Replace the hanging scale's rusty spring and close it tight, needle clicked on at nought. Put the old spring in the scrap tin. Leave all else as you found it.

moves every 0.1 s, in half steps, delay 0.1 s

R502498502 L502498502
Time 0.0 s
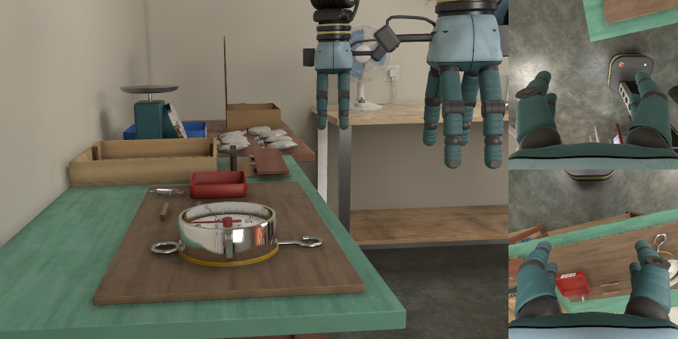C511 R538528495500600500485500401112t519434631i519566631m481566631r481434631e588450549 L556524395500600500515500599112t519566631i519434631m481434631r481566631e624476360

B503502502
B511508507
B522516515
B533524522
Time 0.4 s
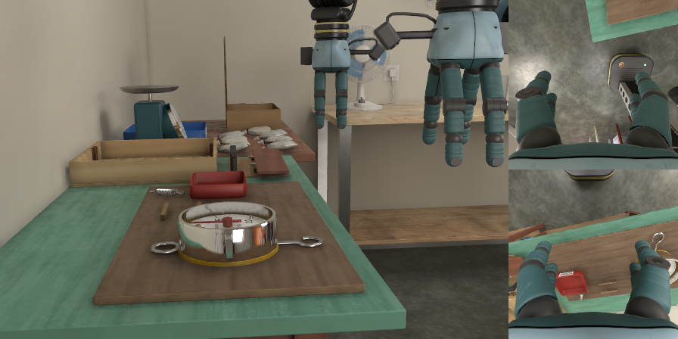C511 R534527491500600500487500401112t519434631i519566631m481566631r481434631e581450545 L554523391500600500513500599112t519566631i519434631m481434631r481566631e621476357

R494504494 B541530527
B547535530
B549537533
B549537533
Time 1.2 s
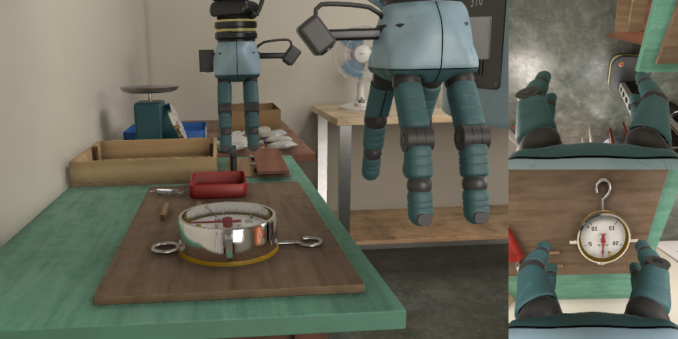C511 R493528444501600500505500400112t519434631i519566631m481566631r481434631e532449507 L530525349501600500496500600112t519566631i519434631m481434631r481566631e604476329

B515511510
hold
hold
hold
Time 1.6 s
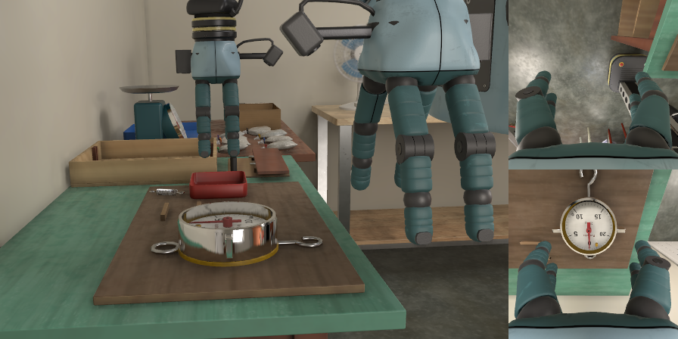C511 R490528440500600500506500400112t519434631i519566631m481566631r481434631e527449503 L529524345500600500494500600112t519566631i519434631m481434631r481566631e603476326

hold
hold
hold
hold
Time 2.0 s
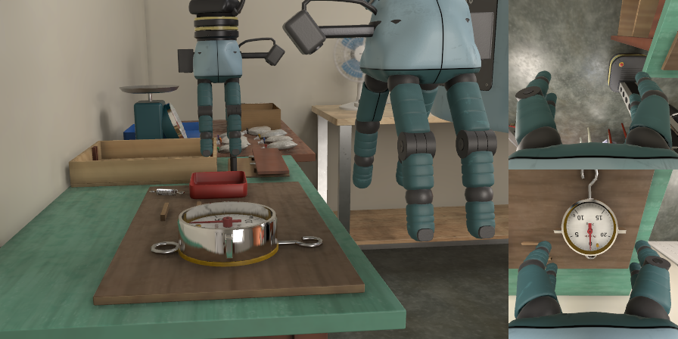C511 R490528439500600500506500400112t519434631i519566631m481566631r481434631e527450502 L529524345500600500494500600112t519566631i519434631m481434631r481566631e603476326

hold
hold
hold
hold
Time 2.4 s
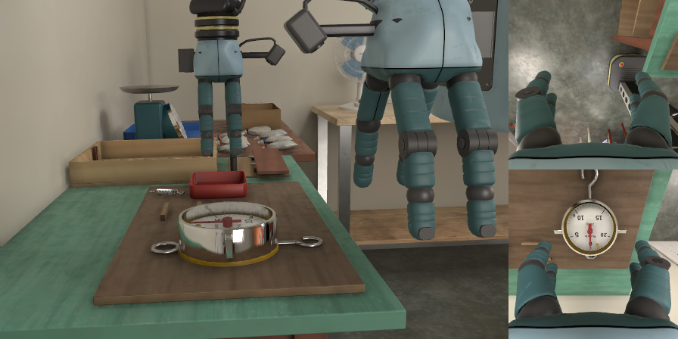C511 R490528440500600500506500400112t519434631i519566631m481566631r481434631e527450502 L529524345500600500494500600112t519566631i519434631m481434631r481566631e603476326

Lt500501500i500499500m500499500r500501500
Lt500507497i500493497m500493497r500507497
Lt500517491i500483491m500483491r500517491
Lt500524485i500476485m500476485r500524485
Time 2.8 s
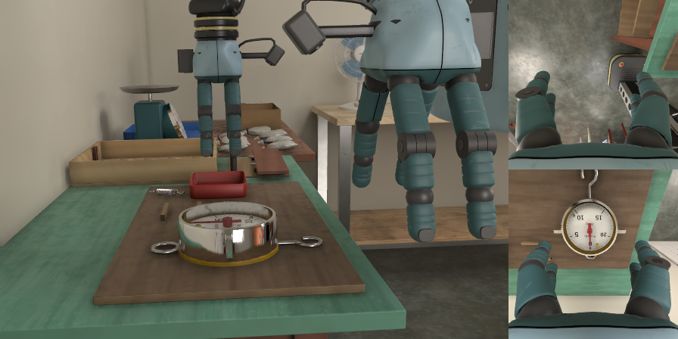C511 R490528439500600500506500400112t519434631i519566631m481566631r481434631e527450502 L529524345500600500494500600112t519570630i519431630m481431630r481569630e603476326

Lt500522484i500477484m500477484r500523484
hold
hold
hold
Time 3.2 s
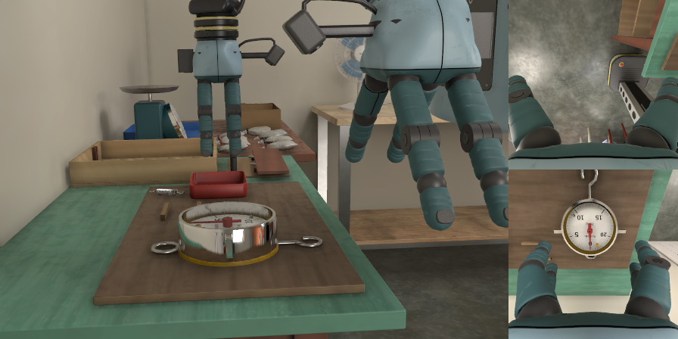C511 R490528439500600500506500400112t519434631i519566631m481566631r481434631e527450502 L529524345500600500494500600112t519594613i519406614m481406614r481594614e603476326

hold
R506506527499478510500t500509500i500491500m500491500r500509500 L492504531500514500500
R511512554495452520500t500512500i500488500m500488500r500512500 L478510562500530500500
R513520584492428531500t500511500i500489500m500489500r500511500 L465514594500548500500
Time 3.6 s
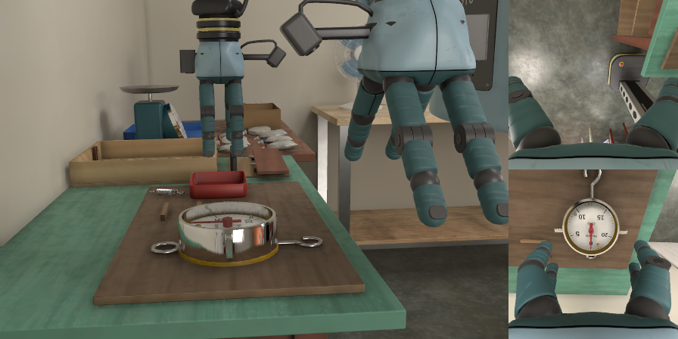C511 R490529441497600500513500401108t519439632i519562632m481562632r481438632e527449504 L528525348500600500498500600112t519594613i519406613m481406613r481594613e602477326

R517524599485414534500t500511499i500490499m500490499r500510499 L457518613500558500500
R520526608481406534500t500511500i500489500m500489500r500511500e529508659 L456520621500562502500
R522528606476404531500t500511500i500489500m500489500r500511500e529560692 L453522623500564502500
R522528604470404528500t500512500i500488500m500488500r500512500e539620709 L453520623500564502500e370576539
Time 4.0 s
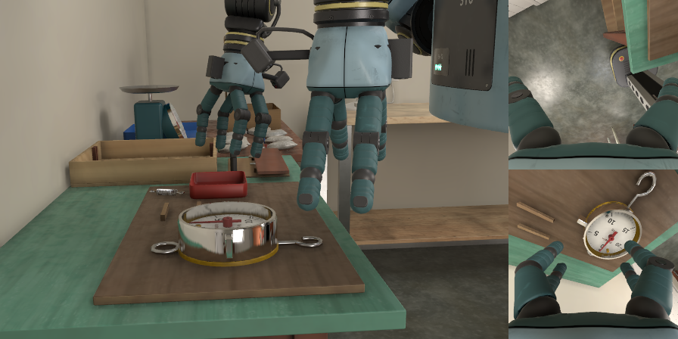C511 R492533459480597483562499422080t519453631i519549631m481549631r481451631e532446526 L520528367500600500533500594112t519594613i519406613m481406613r481594613e584489325

R518530607467404524500t500512500i500489500m500489500r500511500e562646698 L453520625500564500500e374550550
R513530611465406520500t500512500i500489500m500489500r500511500 L453520627500564500500e382522555
R512528607464410513500t500512500i500488500m500488500r500512500 L455520625502564500500e391498558
R510524588468422510500t500512500i500488500m500488500r500512500 L455522621502564502500e399484563
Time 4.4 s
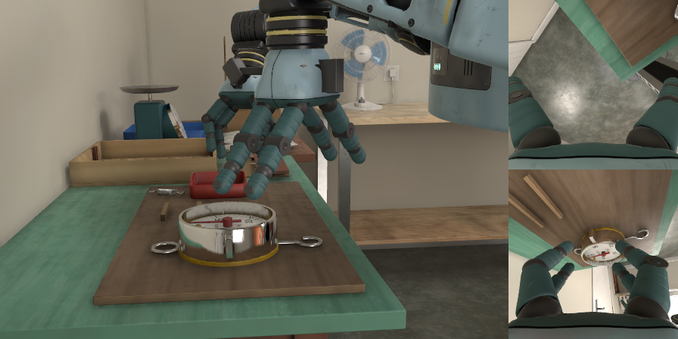C511 R495538477487587453596499471054t519467631i519537631m481537631r481464631e542468561 L511532390501600499568500574112t519594613i519406613m481406613r481594613e561500333

R509516566473438504500t500505500i500488500m500488500r500512500 L454522619502562502500e403486574
R505508537484462502500t500505500i500494500m500494500r500506500 L452522619502562502500e410488581
Rt500501500 L452522619502562500500e418488588
R502500502t500506498i500494498m500494498r500506498 L454522619502564500500
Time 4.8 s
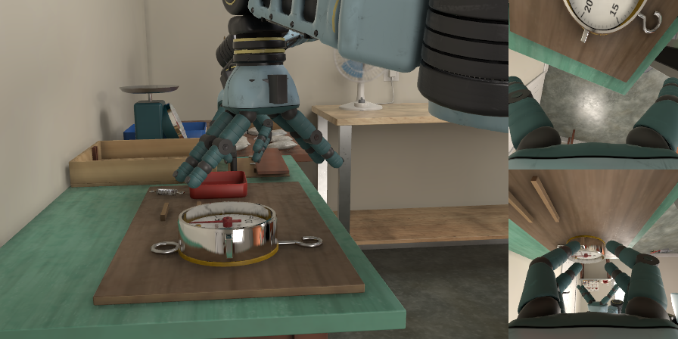C511 R497541488504578438600500505033t519476631i519525632m481525632r481475632e551480571 L501537414501600499593500537112t519594613i519406613m481406613r481594613e539497350

Rt500501500i500498500m500498500r500502500 L456522619502564502500
L456528619504566503500
L457536611504562503500
L469548579504544503500
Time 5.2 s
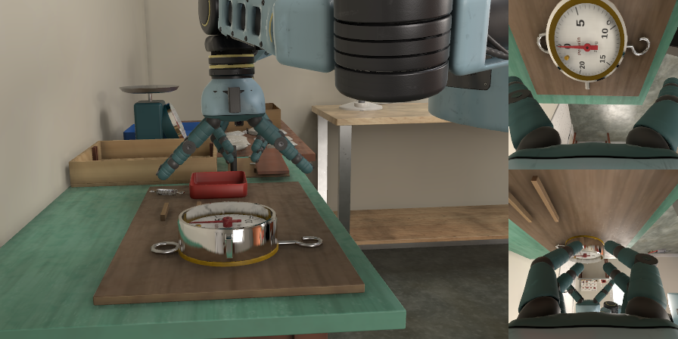C511 R497541488504578438600500506030t519477631i519523631m481523631r481477631e551480570 L493542436501600499600499497112t519594613i519406613m481405613r481594613e528497369

L482556542
L494544513
hold
hold
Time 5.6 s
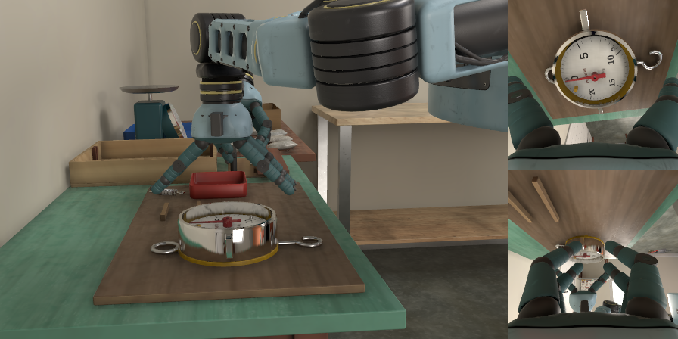C511 R497541487504579438600500506030t519477631i519524631m481524631r481477631e551480570 L490550441500600500599500488112t519594613i519406613m481406613r481594613e527500374

hold
hold
hold
hold
hold
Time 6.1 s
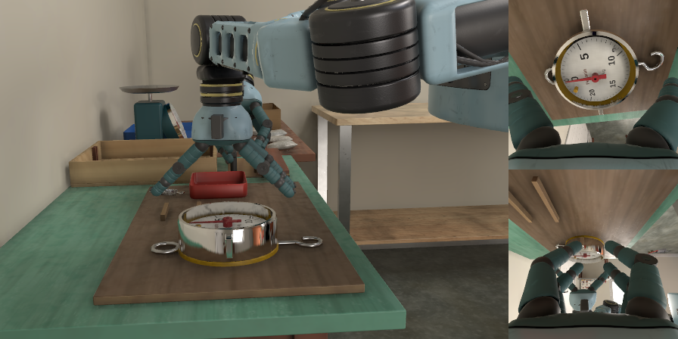C511 R497541488504578438600500506030t519477631i519524631m481524631r481477631e551480571 L490550441500600500599500488112t519594613i519406613m481406613r481594613e527500374

hold
R504498499
R504498497 L504498497
hold
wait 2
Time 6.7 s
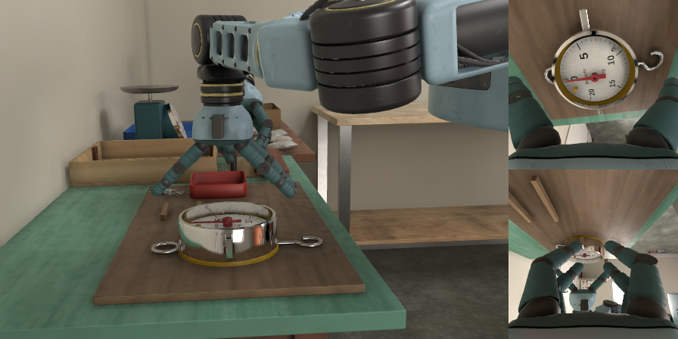C511 R497541487504578438600500506030t519477631i519524631m481524631r481477631e551480571 L491550441500600500599500488112t519594613i519406613m481406613r481594613e527500374

hold
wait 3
L504514501
L506530503500500498500
L506542503
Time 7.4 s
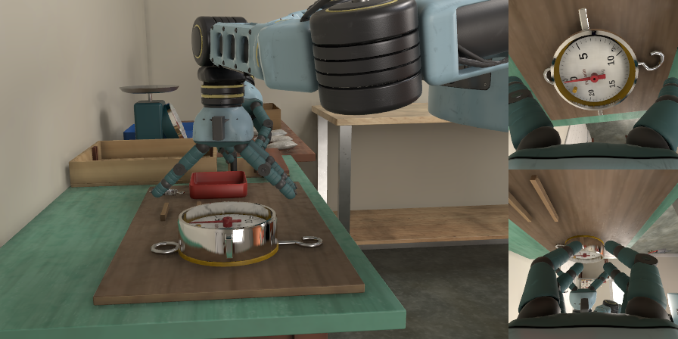C511 R497541487504578438600500506030t519477631i519524631m481524631r481477631e551480571 L491551441500600500599500488112t519594613i519406613m481406613r481594613e527500374

L504542501
L504540499
L504536499
L502524498
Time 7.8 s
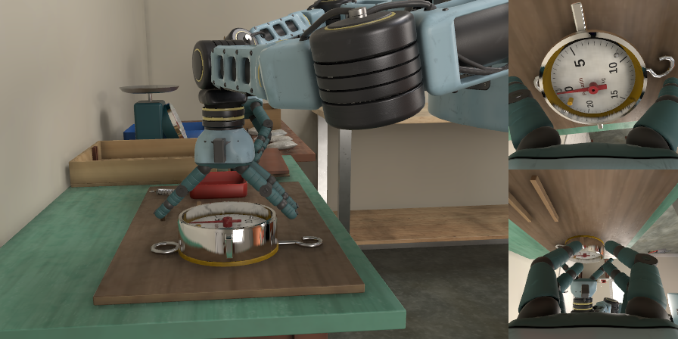C511 R497541487504578438600500506030t519477631i519524631m481524631r481477631e551480571 L491559442501600500599499488112t519594613i519406613m481406613r481594613e527503374

hold
hold
L502500498t500494504i500506504m500506504r500494504
hold
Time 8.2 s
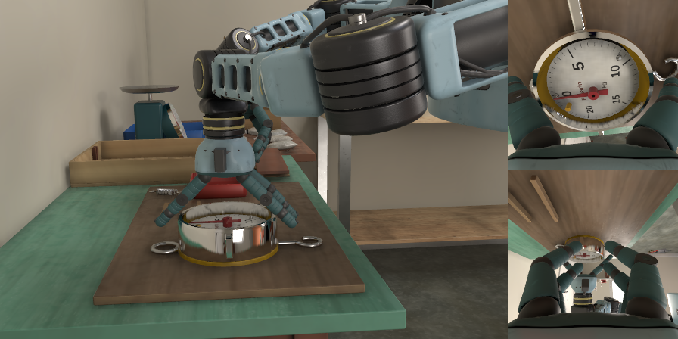C511 R497541487504578438600500506030t519477631i519524631m481524631r481477631e551480571 L491561442501600500599499488112t519593614i519406614m481406614r481594614e528505374

Lt500494504
Lt500494503i500504502m500504502r500496502
Lt500494503i500506503m500506503r500494503
Lt500495503i500506503m500506503r500494503
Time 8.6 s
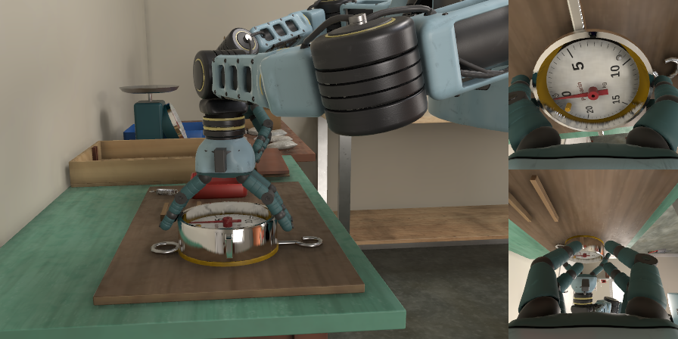C511 R497541487504578438600500506030t519477631i519524631m481524631r481477631e551480571 L491561442501600500599499488112t519584620i519413618m481413618r481587618e528505374

Lt500501499i500506503m500506503r500494503
Lt500499500i500501500m500501500r500499500
Lt500493504i500506504m500506504r500494504
hold
Lm500506504r500494504
L502506498i500506504
L502510498500498500500
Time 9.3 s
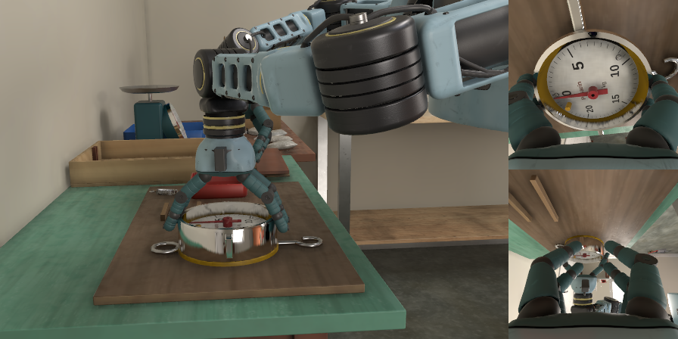C511 R497541487504578438600500506030t519477631i519524631m481524631r481477631e551480571 L491561442501600500599499488112t519581622i519418621m481417621r481581622e528504374

L502510498500492500500
L500510498500484500500
L500510498500472500500
L500508498498464500500
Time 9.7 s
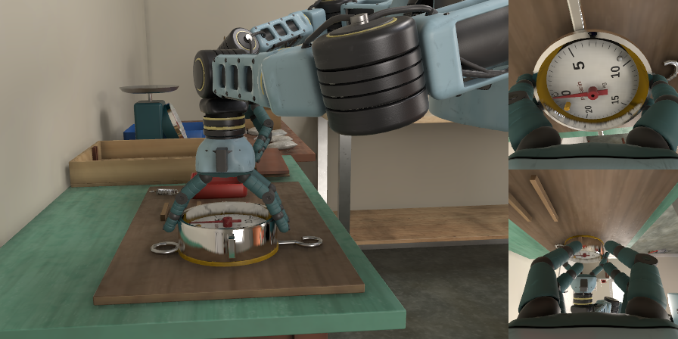C511 R497541487504578438600500506030t519477631i519524631m481524631r481477631e551480570 L491561442501600500600499494112t519581621i519417621m481417620r481582621e528505374

L502508498498464500500
L502508498500470500500
hold
hold
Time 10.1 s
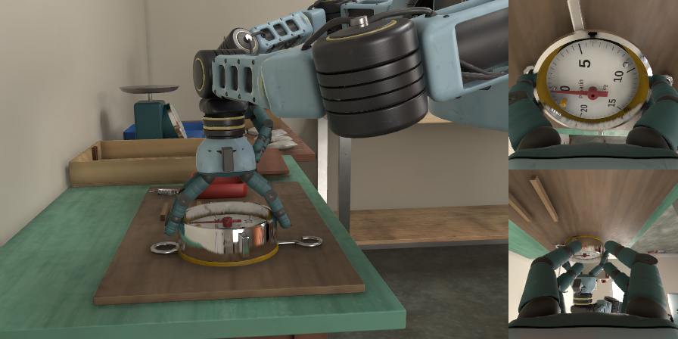C511 R497541487504578438600500506030t519477631i519524631m481524631r481477631e551480570 L491561442501600500599499515112t519581621i519417621m481417620r481582621e528505375

L502508498500496500500
Li500507504m500508504r500495502
hold
hold
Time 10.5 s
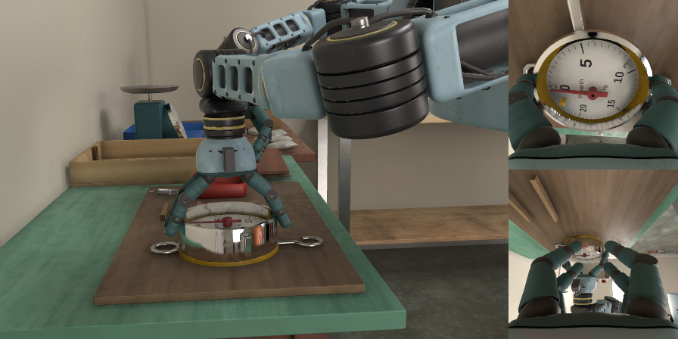C511 R497541487504578438600500506030t519477631i519524631m481524631r481477631e551480570 L491561442501600500599499516112t519581621i519417621m481418621r481581621e528505375

hold
L502510498498478500500
L502508498498454500500
L502508498500422500500
L502508498500398500500
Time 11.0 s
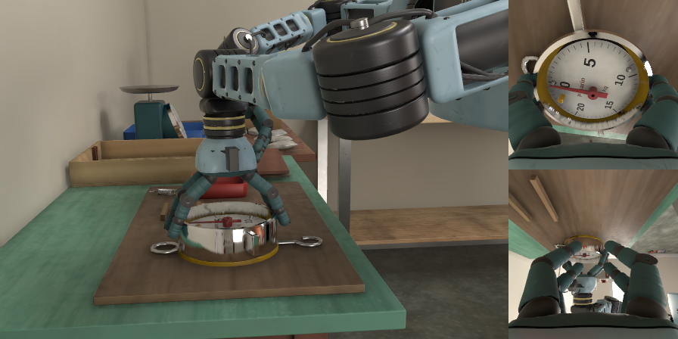C511 R497541487504578438600500506030t519477631i519524631m481524631r481477631e551480570 L491561442501600500595499533112t519581621i519417621m481418621r481581621e528506375

L502508498500382500500
L502508498500378500500
L502508498500378500500
L503508496500378500500i500507504r500497502e507526505
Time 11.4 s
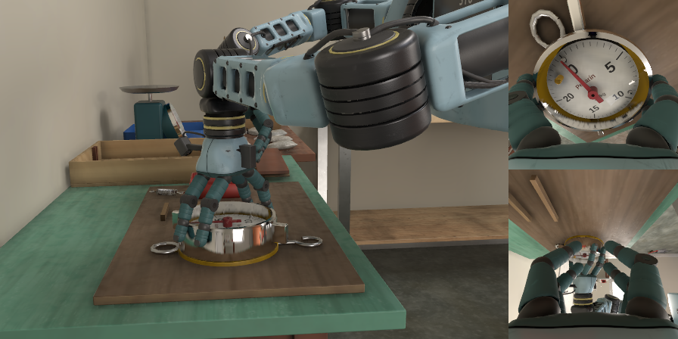C511 R497541487504578438600500506030t519477631i519524631m481524631r481477631e551480570 L491561442500600501550499586112t519581621i519417621m481418621r481581621e529508375

L502510498500376500500
L502508498500376500500
L502508498500376500500
L502510498500378498500
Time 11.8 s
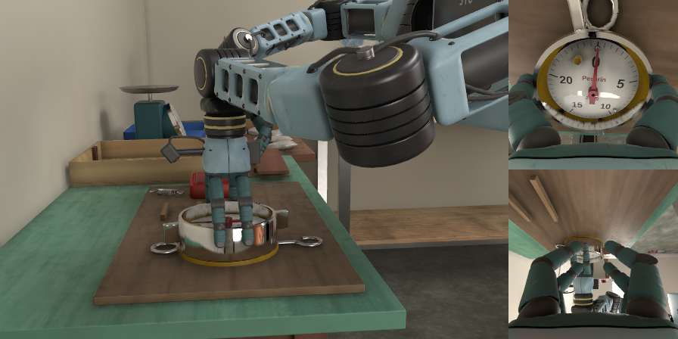C511 R497541487504579438600500506030t519477631i519524631m481524631r481477631e551480570 L491561442500600501477499597112t519581621i519418621m481418621r481582621e530511375

L502508498500378498500
L502508498500378498500
L502508498500378500500
L502510498498380500500e511528512
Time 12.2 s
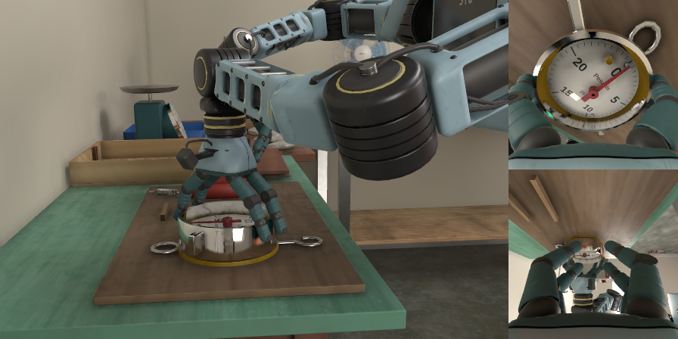C511 R497541487504578438600500506030t519477631i519524631m481524631r481477631e551480570 L491561442500600501411499546112t519581621i519418621m481418621r481582621e531515377

L502510498498398500500
L502510498500422500500
L502510498500454500500t499493504i500506504m500505504
hold
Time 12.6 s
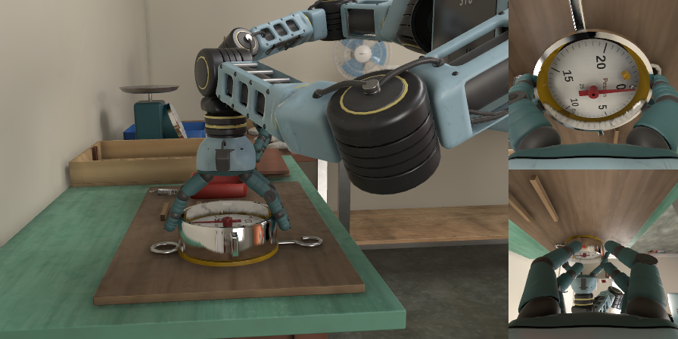C511 R497541487504578438600500506030t519477631i519524631m481524631r481477631e551480570 L491561442499600500400499499112t519582621i519418621m481418621r481582621e532518378

L503510496500492498500
hold
Lm500508505
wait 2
L502506498t500497502i500503502m500504502r500498501
L502502498t500499500i500499500m500499500r500499500
Lt500503499i500497499m500497499r500503499
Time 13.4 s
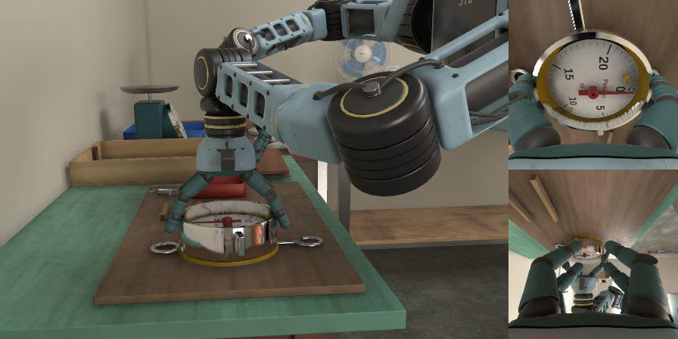C511 R497541487504578438600500506030t519477631i519524631m481524631r481477631e551480570 L491561442499600500400499494112t518581621i519417621m481416620r481582621e532518378

L502498498t500505497i500495497m500495497r500506497
L504474499e491478495
L504444497e479450489
L503416492t500503498i500500499m500501500r500502499e474428482
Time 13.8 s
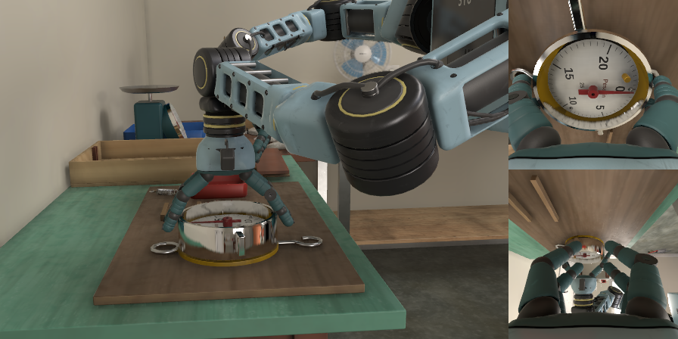C511 R497541487504578438600500506030t519477631i519524631m481524631r481477631e551480571 L491560442500600500400500493112t518585619i519413618m481412618r481586619e532518378

R501500494 L504410482506498501500t501494504i500506503m500506503r500494503e482428467
R494502473502496500500 L509432461534492503500t501488508i500513508m500512507r500488507e520468414
R483504445502490500500 L517464436568484505500i500513508m500513508r500488507e573520359
R473506414500486502500 L522490414591480510500t500490506i500512508m500512508r500489507
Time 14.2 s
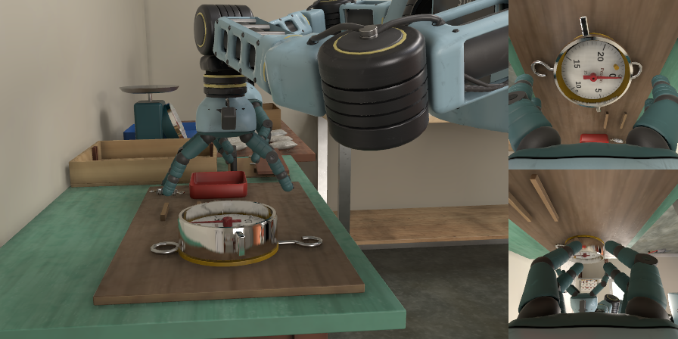C511 R496541486504579438600500506030t519477631i519524631m481524631r481477631e550480570 L492545440499600506400499491112t519581622i519417621m481416620r481583620e530507371

R468508395500482502500 L522506408595478515500t500486506i500512508m500512508r500488508
R466512393500480502500 L518524428569482513500t500487504i500512505m500512506r500489506
R467518401500482502500 L512540453539490507500t500489502i500513503m500513504r500488504
R475532428500488500500 L507534479t500487500i500513501m500513502r500487502
